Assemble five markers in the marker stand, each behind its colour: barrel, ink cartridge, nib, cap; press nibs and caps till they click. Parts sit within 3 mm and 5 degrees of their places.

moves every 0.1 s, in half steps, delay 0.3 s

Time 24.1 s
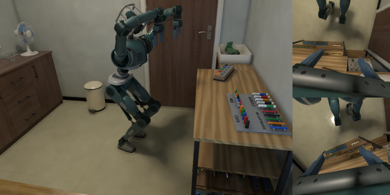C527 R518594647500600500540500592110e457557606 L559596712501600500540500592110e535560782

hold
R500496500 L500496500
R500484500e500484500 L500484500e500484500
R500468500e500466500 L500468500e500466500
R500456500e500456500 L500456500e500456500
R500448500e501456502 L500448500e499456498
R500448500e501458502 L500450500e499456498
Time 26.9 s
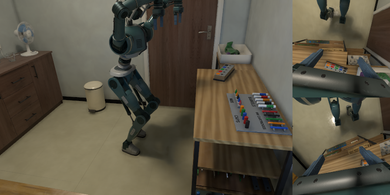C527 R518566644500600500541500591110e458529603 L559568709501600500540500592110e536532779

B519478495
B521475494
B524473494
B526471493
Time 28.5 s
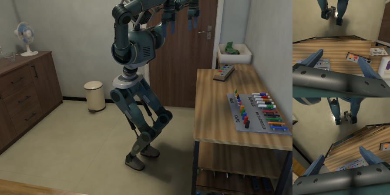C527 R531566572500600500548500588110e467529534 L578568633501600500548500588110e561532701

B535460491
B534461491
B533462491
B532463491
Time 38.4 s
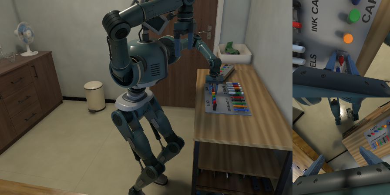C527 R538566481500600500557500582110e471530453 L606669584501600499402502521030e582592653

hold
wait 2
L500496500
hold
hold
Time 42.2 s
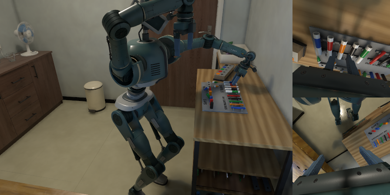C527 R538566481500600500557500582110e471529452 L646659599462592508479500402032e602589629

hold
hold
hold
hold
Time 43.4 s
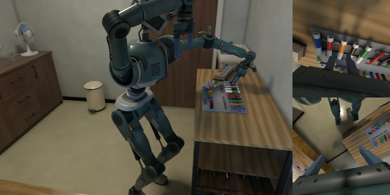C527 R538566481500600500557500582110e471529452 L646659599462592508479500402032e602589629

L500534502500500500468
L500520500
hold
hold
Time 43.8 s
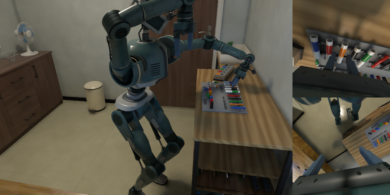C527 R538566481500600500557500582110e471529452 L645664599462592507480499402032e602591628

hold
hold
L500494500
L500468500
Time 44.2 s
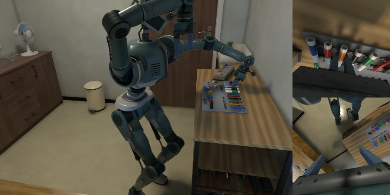C527 R538566481500600500557500582110e471529452 L645667599462592508479500402016e602592627

L500438502499500498500
L499416512498506491500e479462536
L500412525495512480500e465464557
L501440546490522465500e441494589
L502476560483530453500e416520607
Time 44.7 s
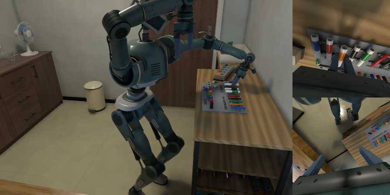C527 R538566481500600500557500582110e471530452 L646658600464593507479499402016e600587632

L503494565478534447500
L503496563476536447500
L502494560472534448500
L500494560467534451500e379558563
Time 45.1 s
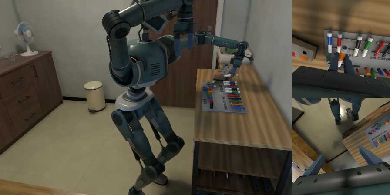C527 R538566481500600500557500582110e471529452 L646647610493600502461499408016e583589653

L498492559464534452500e389566543
L496492557463534456500e401566525
L497492547467528465500
L496496534473522475500
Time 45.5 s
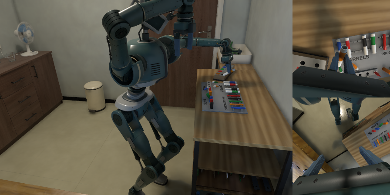C527 R538566481500600500557500582110e471529452 L646645622525595481441499419016e564597665

L498498518485512486500
L499498506495504495500
L500498500
L500500500
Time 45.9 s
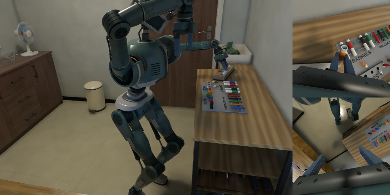C527 R538566481500600500557500582110e471529452 L646644632542578453425500433016e548609668

hold
hold
L500502500
hold
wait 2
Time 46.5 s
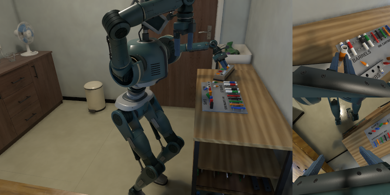C527 R538566481500600500557500582110e471529452 L646643633543576450424500435016e547610668

L498496516488510489500
L496492534472522479500
L492490550459530473500e502552482
L491488553453532472500e524548477
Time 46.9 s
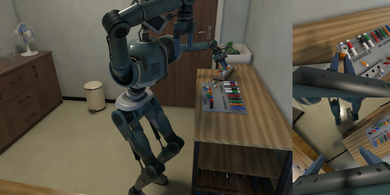C527 R538566481500600500557500582110e471529452 L646643633543575449424500436016e547610668

L489502543461526476500
L493516529473518483500
L496516516
L499508506499502498500
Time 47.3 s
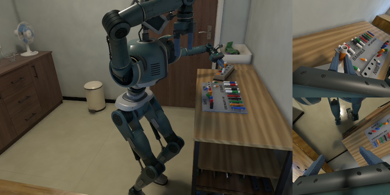C527 R538566481500600500557500582110e471529452 L644641644541547422412499453016e548619665

L500500500
L500500500500500500500
hold
L500502500
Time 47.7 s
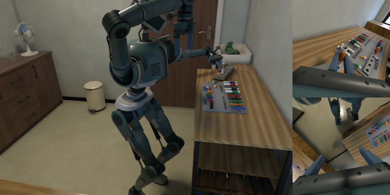C527 R538566481500600500557500582110e471529452 L643644647539538416409501458016e552622663

L502506500
L502514500
L502520500
L500520500
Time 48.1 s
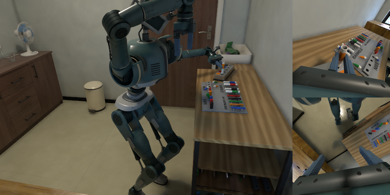C527 R538566481500600500557500582110e471529452 L643644647539538416409501458016e552622663

L500514500
hold
hold
L498514500
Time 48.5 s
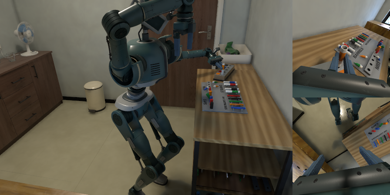C527 R538566481500600500557500582110e471529452 L643646647539537416409501458016e553622662

L498512501
L499512498
L499512496
L501512496
L502512499
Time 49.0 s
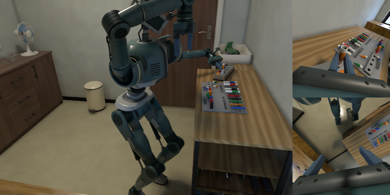C527 R538566481500600500557500582110e471529452 L643646647539537416409501458016e553622662

L501512502
L501512504
L500514502
L500514500
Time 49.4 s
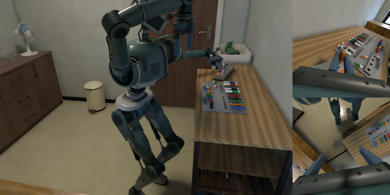C527 R538566481500600500557500582110e471529452 L643646647539538416409501459016e553622662

hold
hold
L500508500
L500502500
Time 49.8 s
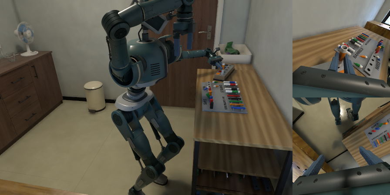C527 R538566480500600500557500582110e471529452 L643646647539537416409501459016e553622662

L500502502
L499502506
L497508503
L498514501
hold
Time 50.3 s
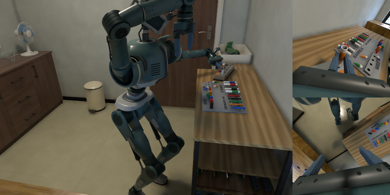C527 R538566481500600500557500582110e471530452 L643646647539538416409501458016e553622662

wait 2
L500506500
L500500500
L501500496
L502500492
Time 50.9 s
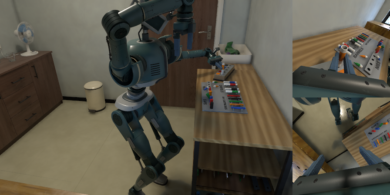C527 R538566481500600500557500582110e471529452 L643646647539537416409501458016e553622662

L504506493
L502514499
hold
hold
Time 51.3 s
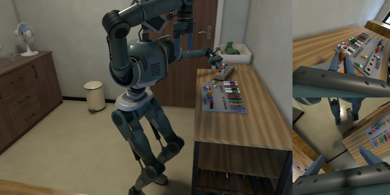C527 R538566481500600500557500582110e471529452 L643646646539538416409501458016e553622662

L500516500
hold
L500514500
L500508500
L500502500
L501500504
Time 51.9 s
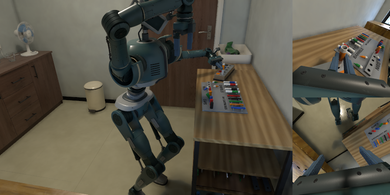C527 R537566480500600500557500582110e471529452 L644646646539537416409501458016e553622662

L502502507
L503508505
L502514500
hold
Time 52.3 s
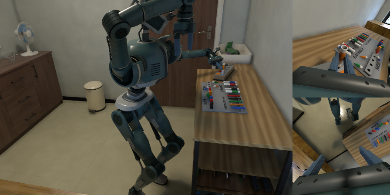C527 R538566481500600500557500582110e471530452 L644646646539538416409501458016e553622662

L500516500
hold
hold
L500508500
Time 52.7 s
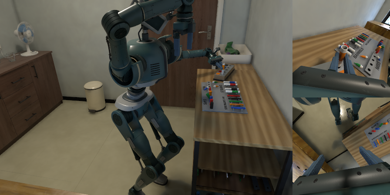C527 R538566481500600500557500582110e471529452 L644646647539537416409501459016e554621662

L500500500
L496500499e494506499
L492500498
L493508496
L499514498
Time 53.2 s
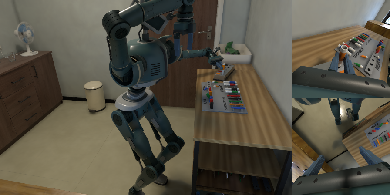C527 R538566481500600500557500582110e471530452 L644646647539538416409501458016e554621662

hold
L500516500
hold
hold
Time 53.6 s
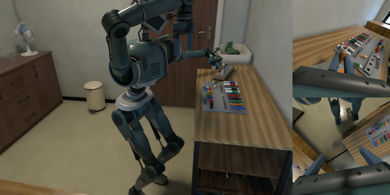C527 R538566480500600500557500582110e471529452 L643646647539538416409501458016e553622662

L500508500
L500500500
L504498499
L508500500
L508506500
L504514499
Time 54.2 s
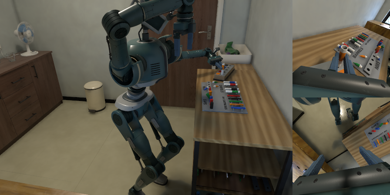C527 R538566481500600500557500582110e471529452 L643646647539538416409501458016e552622662

hold
hold
hold
L500506502
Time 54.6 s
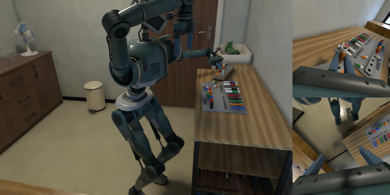C527 R538566481500600500557500582110e471529452 L644646646539538416409501458016e554622662

L498500501
L493498502
L491500504
L493506502
L498514501
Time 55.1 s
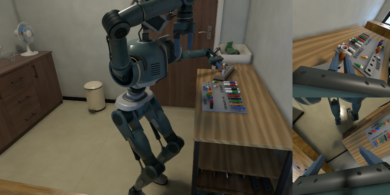C527 R538566481500600500557500582110e471529452 L644646646539538416409501458016e554622662

L498514501
hold
hold
L498508500
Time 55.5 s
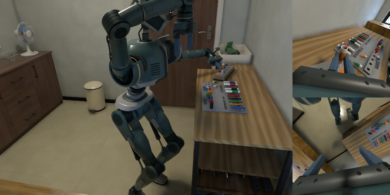C527 R538566481500600500557500582110e471529452 L643646647539537416409501458016e553622662

L498500500
L501500496
L504500493
L504508493
